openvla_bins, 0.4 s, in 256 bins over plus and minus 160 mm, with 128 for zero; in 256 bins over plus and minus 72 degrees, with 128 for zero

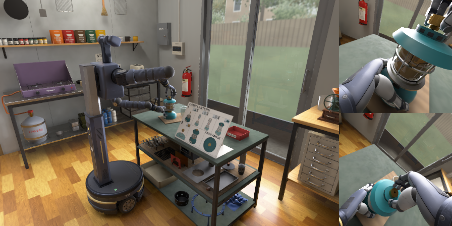R 0 -153 1989, 1 94 34, 72 -24 65, 37, tips 15 21 125, 21 73 125, 4 72 125, -13 73 122, -28 75 109. L -8 7 2053, 78 62 -7, -34 33 -88, 96, tips 16 19 120, 21 -112 121, 4 -114 122, -12 -111 119, -28 -103 103. Base. Camera 1503, -1 -94 -35

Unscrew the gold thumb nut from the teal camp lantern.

128 127 128 129 204 155 96 128 128 128 128 128 128 128 128 128 128 128 128 128 128 128 128 128 128 128 128 128 255 128 128 128 128 128 128 128 128 128 128 128 128 128 128 128 128 128 128
